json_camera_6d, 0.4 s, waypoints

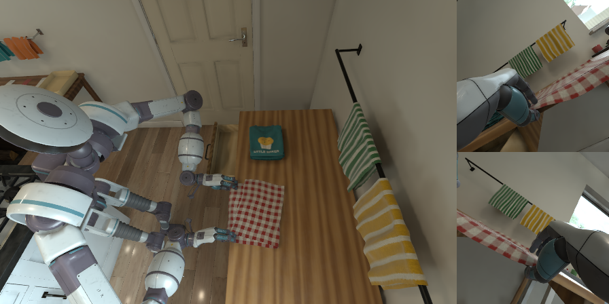R 6 420 1068, 88 33 35, 47 -48 -74, 38, tips 22 29 153, 30 87 154, 6 87 154. L 23 197 1223, 82 38 42, -56 44 70, 16, tips 22 -40 154, 30 -76 155, 6 -76 155. Base. Camera 1886, -12 -58 -81
{"right": {"position": [0.006, 0.420, 1.068], "rotation": [0.076, -0.816, 0.573, 0.471, -0.477, -0.742], "gripper": 0.038, "thumb": [0.022, 0.029, 0.153], "index": [0.030, 0.087, 0.154], "middle": [0.006, 0.087, 0.154]}, "left": {"position": [0.023, 0.197, 1.223], "rotation": [-0.077, 0.816, -0.574, -0.562, 0.440, 0.701], "gripper": 0.016, "thumb": [0.022, -0.040, 0.154], "index": [0.030, -0.076, 0.155], "middle": [0.006, -0.076, 0.155]}, "base": [0.000, 0.000, 0.000]}

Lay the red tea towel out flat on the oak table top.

{"right": {"position": [0.000, 0.418, 1.066], "rotation": [0.076, -0.816, 0.573, 0.471, -0.477, -0.742], "gripper": 0.025, "thumb": [0.022, 0.035, 0.153], "index": [0.030, 0.080, 0.154], "middle": [0.006, 0.079, 0.154]}, "left": {"position": [0.019, 0.197, 1.223], "rotation": [-0.077, 0.814, -0.575, -0.508, 0.464, 0.725], "gripper": 0.000, "thumb": [0.023, -0.059, 0.147], "index": [0.029, -0.061, 0.150], "middle": [0.007, -0.067, 0.152]}, "base": [0.000, 0.000, 0.000]}
